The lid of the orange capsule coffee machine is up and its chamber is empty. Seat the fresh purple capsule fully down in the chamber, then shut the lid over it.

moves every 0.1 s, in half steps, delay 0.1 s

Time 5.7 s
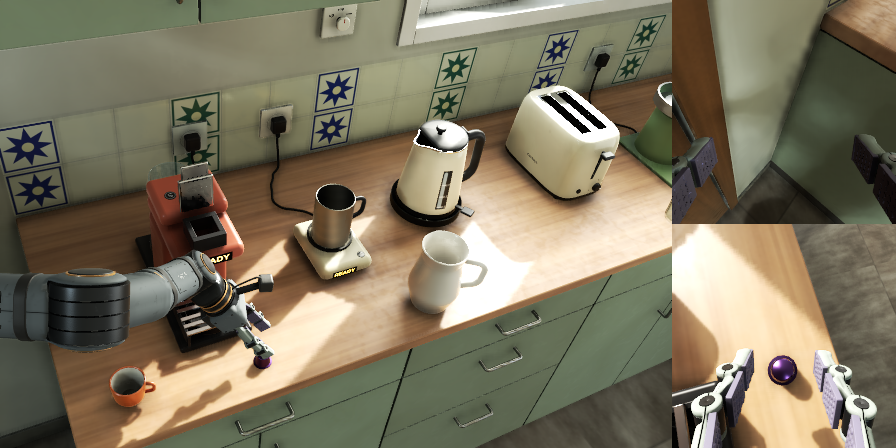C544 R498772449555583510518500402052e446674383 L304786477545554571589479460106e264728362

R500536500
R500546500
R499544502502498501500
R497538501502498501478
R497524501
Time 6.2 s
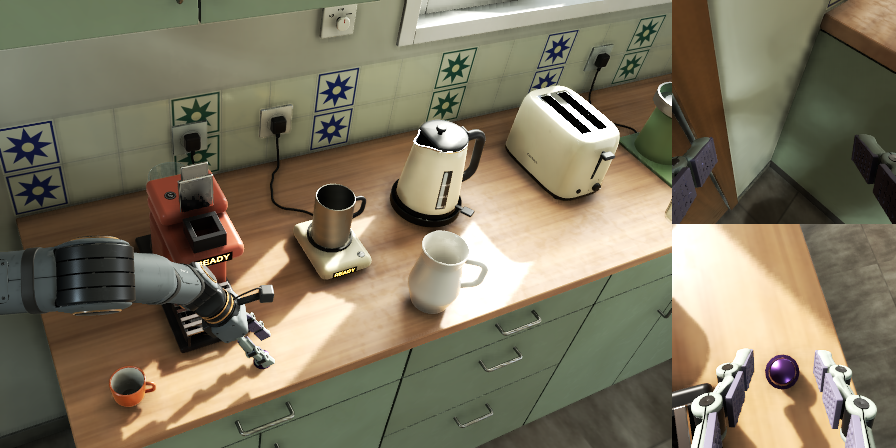C544 R499780450555583511520500402052e445671393 L304786477545554571589479460106e264728362

R496514498
hold
hold
hold
R498496499500500500493
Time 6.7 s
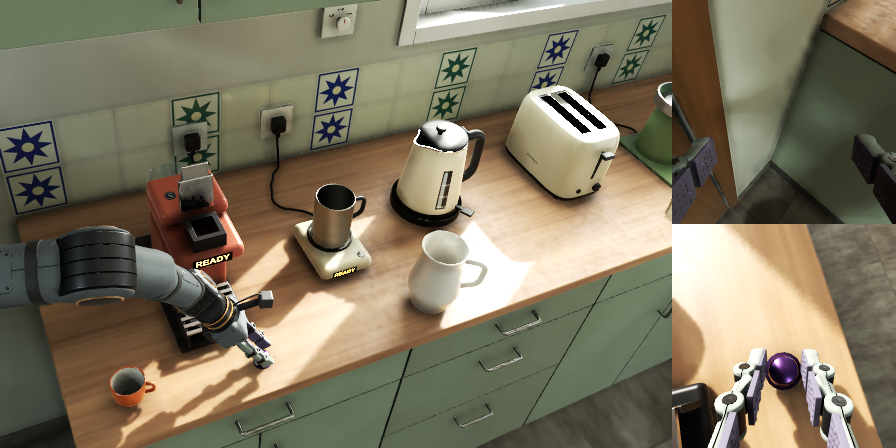C544 R498782450555583512520500402030e445671398 L304786477545554571589479460106e264728362

hold
hold
hold
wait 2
R499482502
R503464504499500502500
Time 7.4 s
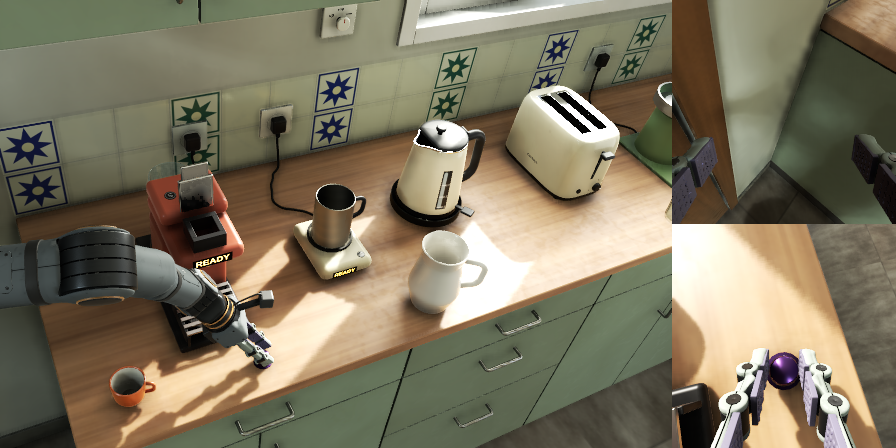C544 R499782450555583511520500402025e445671398 L304786477545554571589479460106e264728362

R510436512498498504500
R517414518499496506500
R525392529498494508500
R530378537497492510500
R532370542496488512500
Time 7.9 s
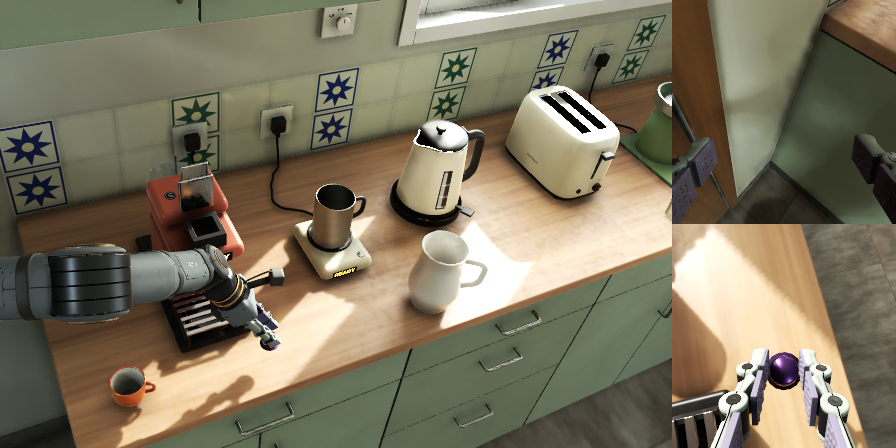C544 R502768453552585512522500402025e445670389 L304786477545554571589479460106e263728362

R529366543495484513500
R519364542497480514500
R506362540497474514500
R484362534495468513500
R463366530496462512500
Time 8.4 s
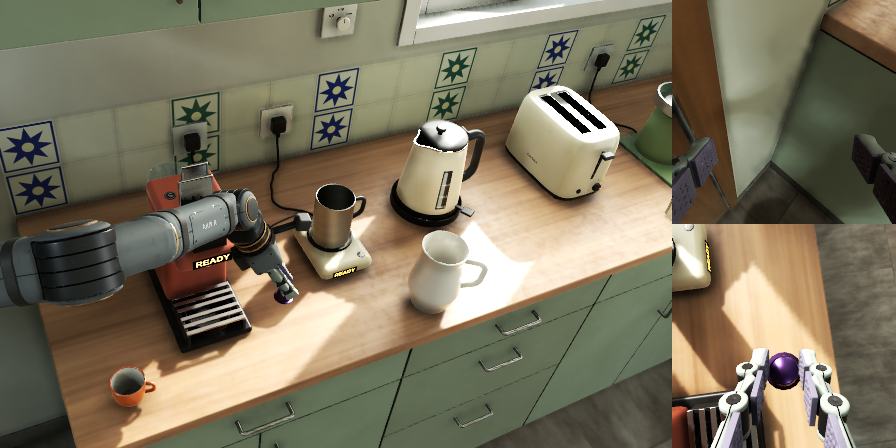C544 R507742462542590515534500406025e443661389 L304786477545554571589479460106e263728362

R438374526495458509500
R417388524497454505500
R397402522498452504500
R385416525500452500500
R377430527502454496500
